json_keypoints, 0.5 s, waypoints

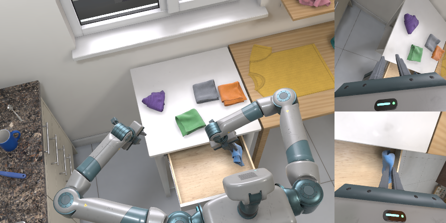R 488 -124 791, -1 -42 -91, 0 -91 42, 10. L 583 321 961, 34 -24 -91, 50 -77 40, 40. Base. Camera -280 254 2536, 52 -5 -85, -22 -97 -8
{"right": {"points": [488.3, -73.5, 899.5, 487.6, -110.8, 784.5, 487.5, -137.6, 797.0]}, "left": {"points": [541.9, 350.4, 1069.6, 597.7, 298.2, 972.5, 567.7, 344.0, 948.9]}, "base": [0.0, 0.0, 0.000]}

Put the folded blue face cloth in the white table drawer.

{"right": {"points": [490.1, -31.2, 866.3, 489.8, -75.6, 753.9, 489.6, -99.8, 766.8]}, "left": {"points": [542.1, 350.2, 1069.6, 598.0, 298.0, 972.4, 567.9, 343.7, 948.8]}, "base": [0.1, 0.0, 0.000]}
